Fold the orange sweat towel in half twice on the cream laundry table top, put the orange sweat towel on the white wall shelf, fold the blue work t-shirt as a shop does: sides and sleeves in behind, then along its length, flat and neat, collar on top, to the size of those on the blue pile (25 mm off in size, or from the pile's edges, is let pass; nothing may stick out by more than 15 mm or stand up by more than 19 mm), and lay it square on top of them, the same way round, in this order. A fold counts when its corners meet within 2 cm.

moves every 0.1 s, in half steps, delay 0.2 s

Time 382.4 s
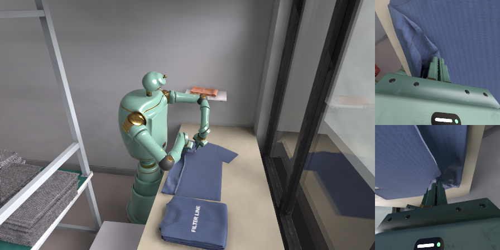C528 R502747609515582556406494534002e473702509 L520756630476592529569538438003e532667676

R488492502503502508500 L482460515509494507500
R484490502503502508500 L478462515509494507500
R484490504503502508500 L476462516509494505500
R484490504503502508500 L476462514511494504500
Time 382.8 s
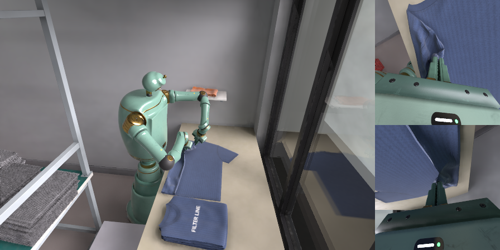C528 R499746610511581557407488535002e472702509 L517748633471589534570544444003e532661677

R484492502503502508500 L473464512511494506500
R482492503503500508500 L471468510509494507500
R482490503503500510500 L471470508509494505500
R482490503503500510500 L471472508507496505500
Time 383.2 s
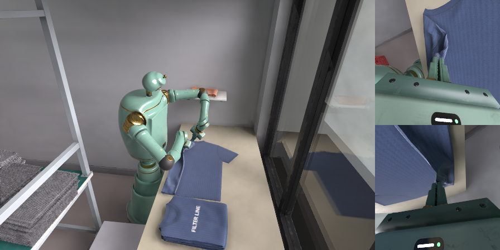C528 R496744610507580559408481536002e472701508 L511739636466585539571551451003e532655678

R480490503503500510500 L471472506507496507500
R480490503504500512500 L467474507507496507500
R480490503504500512500 L465476507505496505500e498478498
R478490503503500510500 L461478508505498505500
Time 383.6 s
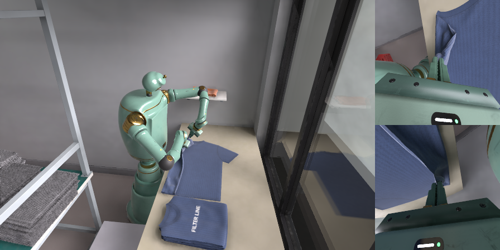C528 R492742611502579561410474535002e472701507 L506734637462582542571555456003e531651677

R478488503503500510500 L461478508505496505500
R480490503503500510500 L463480507505496505500
R482492503503500508500 L466484505505498503500
R486494502503500506500 L474490504505498503500
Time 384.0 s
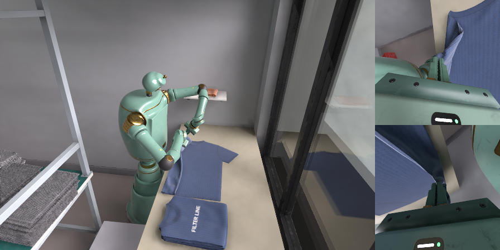C528 R488739612495577564413466535002e472700507 L496729639457579544570560460003e531648677

R490494501501500506500 L482494503
R494496501 L490496501
hold
hold
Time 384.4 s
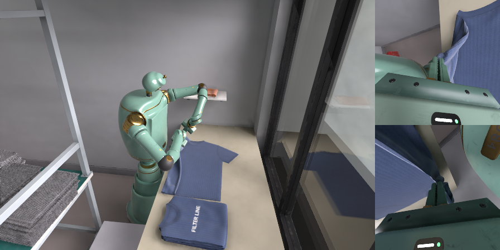C528 R486738612493576565414462534002e472700507 L492727640456578545569561462003e531647676

hold
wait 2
R504502499 L506502499500500502500
R510504499502500502500 L512504498
R516504498503500506500 L520508499502500502500
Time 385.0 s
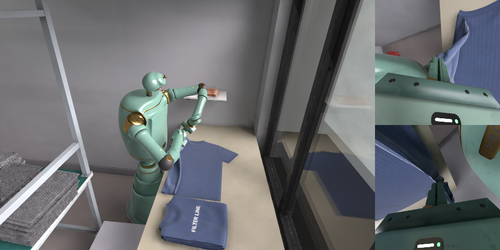C528 R486738612492576564414462534002e472700507 L493727640456578545569562462003e531647676

R522506497503500508500 L528512498502500502500
R524508497503500508500 L534514495503500504500
R526512496503500510500 L536516495503500504500
R528514496503500510500 L536520497503500504500
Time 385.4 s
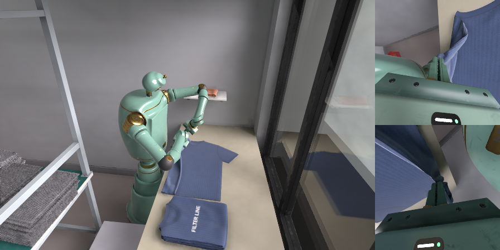C528 R489740612489574566416458533002e472700507 L498729639454576546568563462003e531649675

R526514496503500510500 L534522497
R524516497503500510500 L534524497500500502500
R524518497503500508500 L532526495500500502500e503530493
R524522497503500508500 L532528495502500502500e503540495
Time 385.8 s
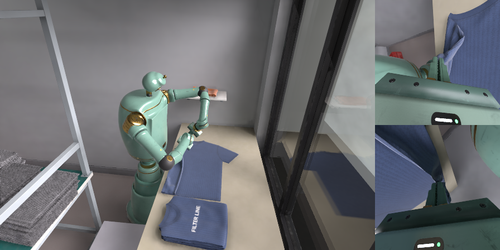C528 R495743611484572568419451532002e473702509 L505734638452574547566566463003e532653673

R524522497503502508500 L530530498502500502500e503538492
R524524497503502508500 L528532498502500502500
R522524497503500508500 L528530496500502502500
R520526495503500508500 L526532496500502502500
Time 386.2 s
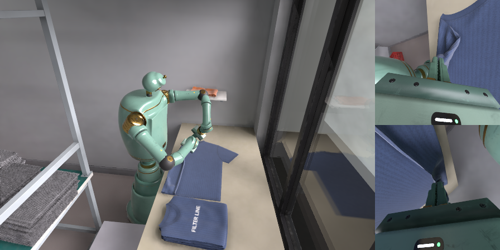C528 R501748610480569570422445531002e473704511 L512741637450572548564568465003e533661671

R518524497503500508500 L524534497502500502500e499538490
R516526498503500508500 L522536499e497546494
R516526498503500506500 L520536499500500502500e497540490
R514526498503500504500 L518536499e496534488
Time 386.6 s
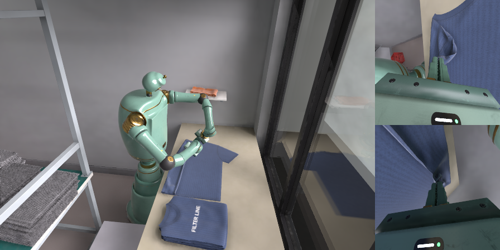C528 R505753609475565571426440529002e473707515 L518748636449571549563570465003e532669668

R514528496501500506500 L518538499
R514528498501502506500 L516540498
R512526500501502504500 L514540498500500500500
R510526499501500504500 L512536498
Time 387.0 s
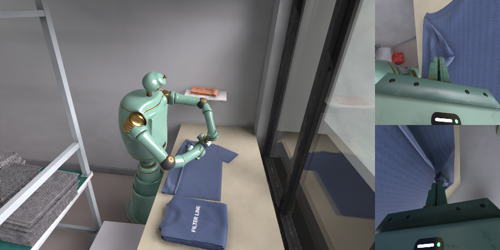C528 R508760609472563573428436528002e473709519 L522756636448570549562570465003e531677665

R506522499503500504500 L510532501502500500500
R504518499503500504500 L506524499
R504512499 L504516499
L502508500
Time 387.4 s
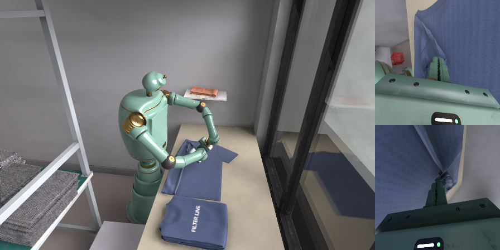C528 R510765609470561574431433527002e473712523 L525764636447569549562571466003e530682662

hold
L498500500
hold
hold
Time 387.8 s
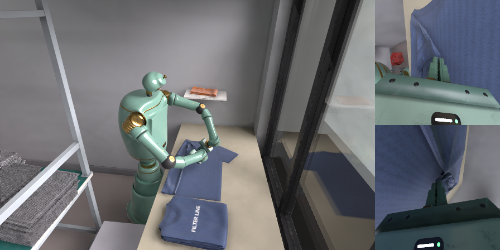C528 R511766609470561574431433527002e474712524 L525766636448570549562571466003e530683661

hold
R500500498500502500500 L502498498
R501500496 L505498495498502500500
R501500496500504500500 L509498491498504498500
R501500494500506500500 L510498488
R503498492500506500500 L514498484498502498500
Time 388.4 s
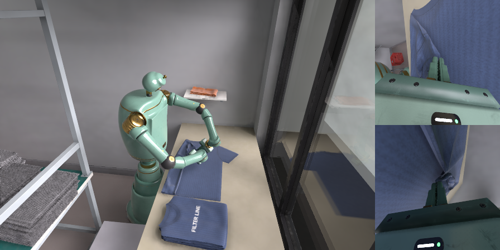C528 R511766608472561574431433528002e473712523 L526766634449570549562570464003e530683660

R505498491500506500500 L516498482496504499500
R505500491500506500500 L516500482497504496500
R503500490500506500500 L516500484497504496500
R503498490500508500500 L516498484497506496500
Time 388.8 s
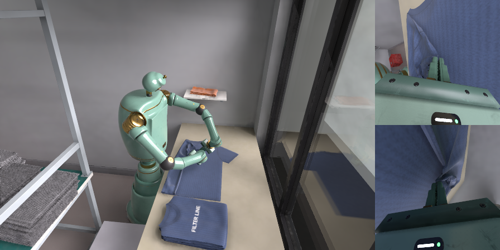C528 R512766606475561575433433532002e472712521 L530765631451572549562569462003e529684656

R505498491500508500500 L516498484497504496500
R505500491500506502500 L516498484498504498500
R503500493500504502500 L514498486498504498500
R501500494500504500500 L509498491498502498500
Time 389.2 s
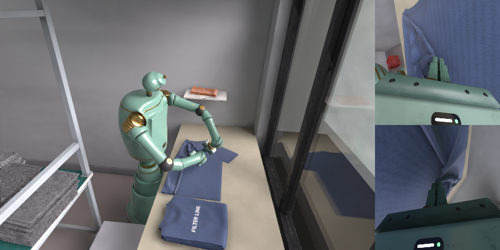C528 R513766604479561577435433535002e470712518 L533765627454574549562567458003e528684652

L505498493498502498500
R500498498500502500500 L503500495
hold
hold
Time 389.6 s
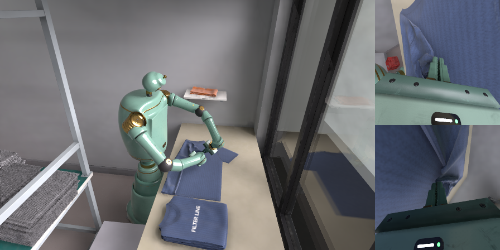C528 R513766603481561577435433536002e470712517 L535765625455575549562565456003e528685651

hold
R498504500 L500502502
R500508500 L500506502
R500510500 L498510500
R498510500 L500510500
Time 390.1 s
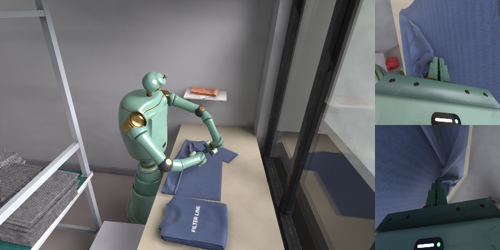C528 R513767603481561577435433537002e469713518 L535766625455575549562566456003e528685651

hold
hold
hold
R500500500500500500516 L498498500500500500515
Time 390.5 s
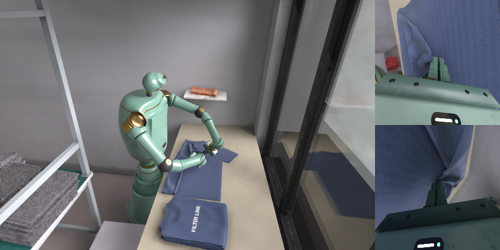C528 R513768603481561577436433537002e469713518 L535767625455575549562566456003e527686650

hold
hold
hold
hold
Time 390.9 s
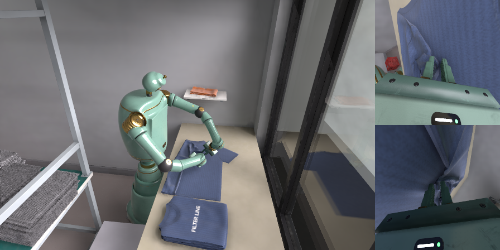C528 R513768603481560577435433536017e469713518 L535767625455575549562565456018e527686650

L500500500
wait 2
R501496494 L503494495
R502490486498500500504 L507486491500500500504
R505484479 L512478486
R506478475500500498503 L514474484500498498500e499494490
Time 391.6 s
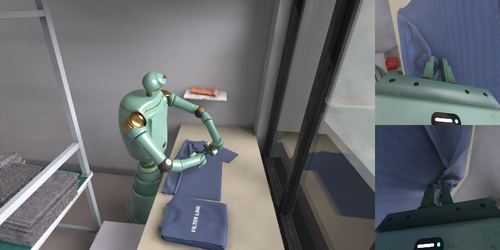C528 R514768602481561577436433537018e469713517 L535767625455575549562566456021e527686649

R508474475497502494500 L511472490503494492500e505488503
R509474477495502491500 L506474497508488483500
R507476481492502489500 L504474501509486477500
R509476480492504489500 L504474501509484477503
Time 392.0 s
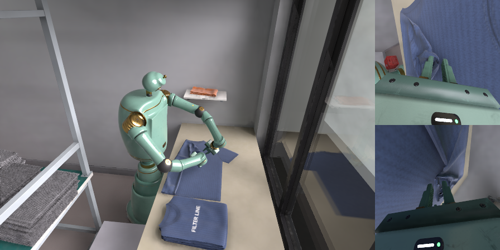C528 R515763597483563576434435539022e469709512 L538761622457576549566563459022e528683649

R509476480492504489500 L505474503509484478500
R510476482492504489500 L505474503509484478500
R510476482492504489500 L505474503509484477500
R508478485492504489503 L505476505509484477500
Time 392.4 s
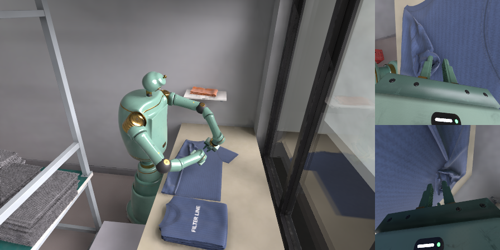C528 R518758593491568573430444544022e468705507 L539756623465580549580553472025e531675653

R508478485494504489500 L503478508509486477500
R508478487494504489500 L503478510509486478500
R506480487492504489500 L506478511509484478500
R506480489492504489500 L506482515509484477500
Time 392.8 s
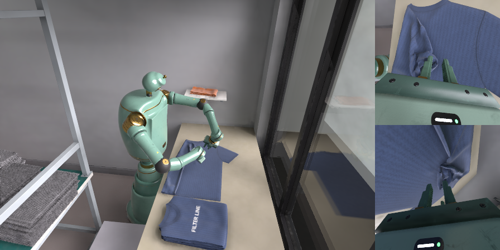C528 R520753589499572569427452549025e467702503 L540751624474582551591538485025e532668655

R507480491492504489500 L505484518507484477500
R507482491492504489500 L503484520509484478503
R505484491492504487500 L503486524509484478500e502482514
R505484493492504487500 L506488525509486478500e501490522
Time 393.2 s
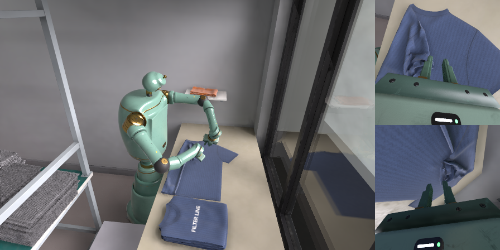C528 R521749587507576565425461554025e467699500 L542747627482583553597522498025e532662657

R503486495493504491500 L506490525507488479500e501490520
R504488497495502493503 L504494526508488483500
R502492498495502493500 L503496520506490487500
L502498514505494491500
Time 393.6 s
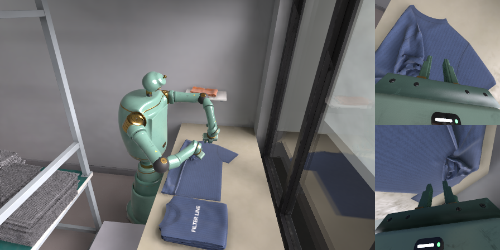C528 R523746585515578560424471558025e466697498 L543745633490582557599506509028e533660661

R500498500 L501498508501498496500
R500498500500500498500
hold
hold
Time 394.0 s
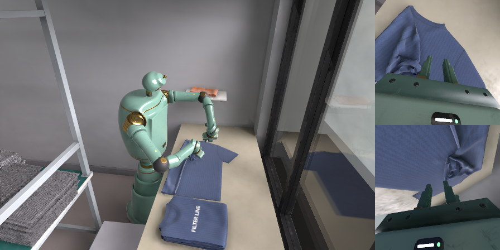C528 R523745585518579559424474559028e466697498 L543745635492581558599500513028e533659662

hold
hold
B496499500
B486497500
B472494500
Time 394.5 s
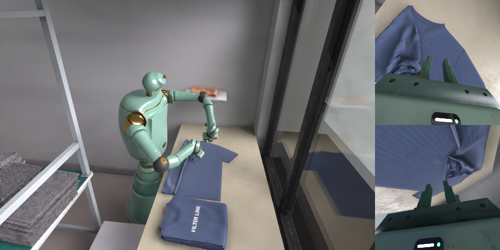C528 R523745585518579559423474559028e465697498 L543745635492581558599500513028e532659662

B459491500
B450489500
B446489500
B446489500
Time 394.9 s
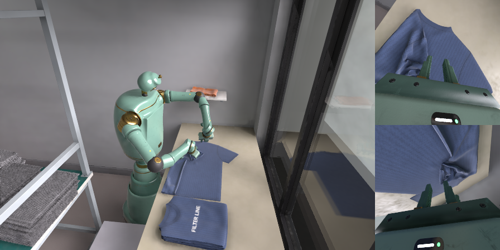C528 R509745586518579559423474559028e449697499 L529745636492581558599501513028e515659663

B452490500
B463492500
B476495500
hold
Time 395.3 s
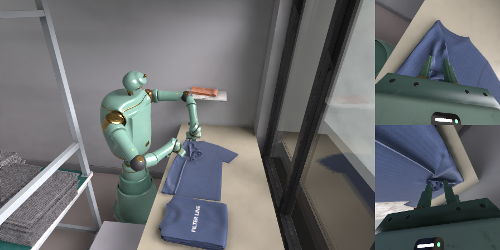C528 R486745588519579559423475559028e428697501 L507744638492581558599500513028e495659665

hold
hold
hold
hold
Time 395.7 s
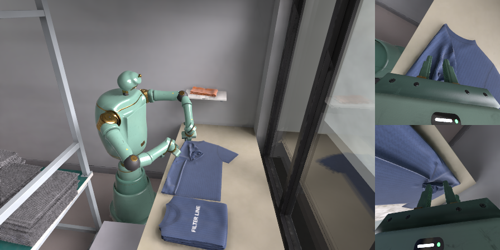C528 R483745588518579559423474559028e426697501 L503745639492581558599500513028e492659665

hold
hold
R507502507498502498500 L501502506500498500500
R512504514498504498500 L502504514500494500500
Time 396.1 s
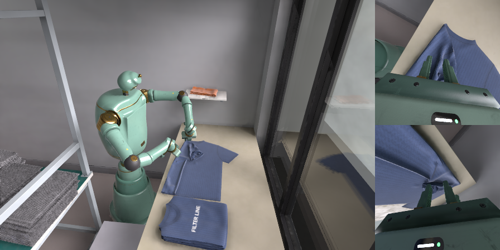C528 R483745588518579559423474559028e426697501 L503745639492581558599500513028e492659665

R522508523495506497500 L504510526500488500500e501516522
R531510530493510495497 L505512534502486500500e501526532
R538512539491512495500 L508516539502484500500
R542514540491512493500 L508518543500482500500
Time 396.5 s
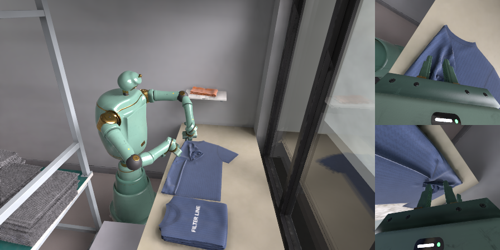C528 R486747592522580556425477562027e430698506 L504746643488581558598500519028e492662670

R543516542491514493500 L509518545500480500500
R543516544491514493500 L509518545502480500503
R543514544491514493500 L509518545502480502500
R543514542491514493500 L509518545502480502500e494520531
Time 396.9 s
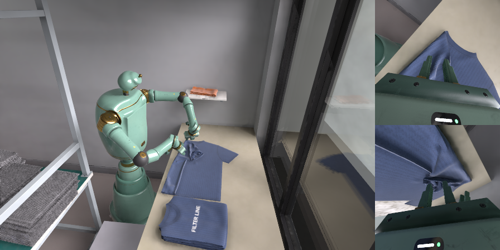C528 R496750601530582548431485570025e437700518 L506750652480580556594500533028e492665676

R543516542491514491500 L509518545502480500500
R543514542491514491500 L508516543502480500500
R538512537491512493500 L508514539500482500500
R533510532493510495500 L507514533500486500500
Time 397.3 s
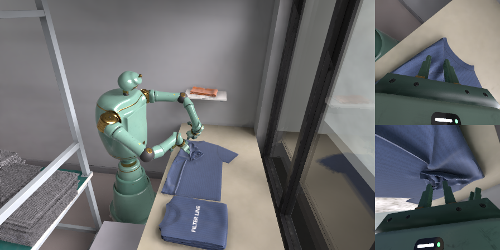C528 R505754611539584539437493578025e443701532 L508754662471579554588500547031e491669682

R526508525495508495500 L506510525502490500500
R517506518495506497500 L502506516502492500500
L501502508
R502500502
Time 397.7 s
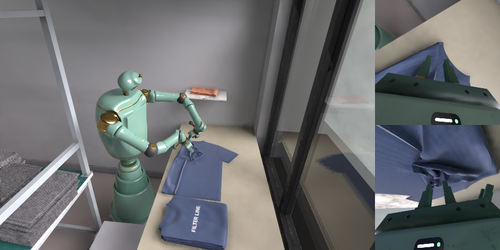C528 R512756617544584532443499582025e445701542 L510757668465579551583500556031e490671685

hold
hold
R500502500 L496504503
R504506501500496500500 L493508505500500500497
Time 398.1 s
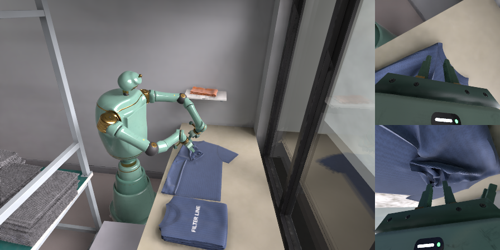C528 R513756618545584531443500582025e446701543 L510757669465579551582500557031e490671685

R508512503500494500500 L489514506
R510514503500492500497 L487520508500500500496
R510520503500490500500 L485524508
R510524503500490500500 L487524508
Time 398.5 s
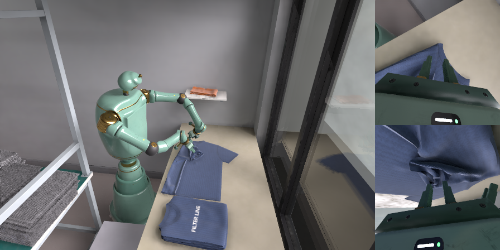C528 R514758618543584532441500580024e446701544 L508760670465578551582500557024e490673686

R507526503500492498500 L489524508
R505528505 L493522507
R505528503500498500500 L495518505
R503524504 L496516503500500498497
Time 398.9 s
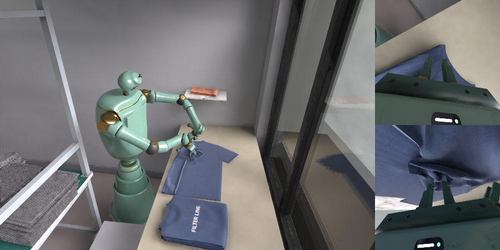C528 R516764619542584535435500576022e445703548 L506765672465578551583500556024e489676687

R502516502 L498512502500500498497
R500512502 L498506500
R498506502 L498502500
hold
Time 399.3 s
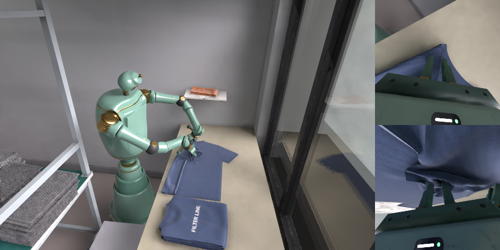C528 R517769619541584535435500576022e445704551 L505769672465579551582500557021e489678687

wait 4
L500500500
L500502500
hold
L498502500
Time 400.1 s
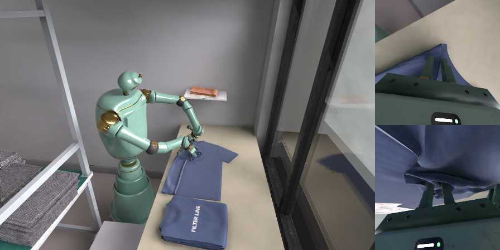C528 R517769620541584535435500576022e444704551 L505769673465579551582500557021e488678687

L498504500
L500504500
L500502500
L500502500
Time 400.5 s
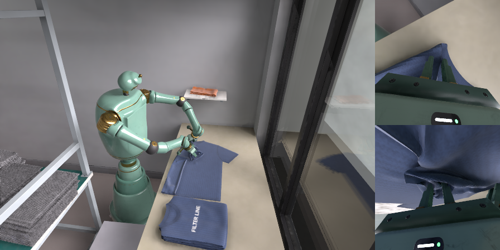C528 R517769620541584535435500576022e444704551 L505770673465579551582500557021e488679686

hold
L498502500
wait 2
L500502500500500500497
L500502502
L503502504500500500496
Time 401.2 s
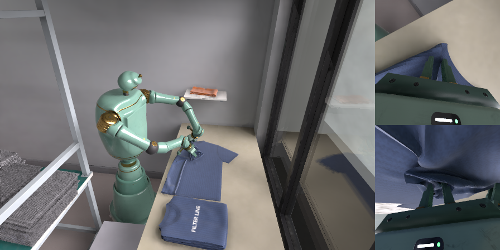C528 R517769620541584535435500576022e445704551 L505770672465579551583500556018e488679686

hold
L503502504500500498496
L503502504
L505502503500500500497
